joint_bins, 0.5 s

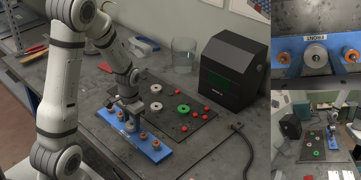R joints -11 17 137 0 26 17, 407 66 960, 1 0 -100, 11 99 0, 49. Torso joints 559. Base. Camera -208 -612 1823, 55 57 -61, 69 -72 -5

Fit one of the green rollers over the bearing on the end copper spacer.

128 127 128 128 130 128 149 128 128 128 128
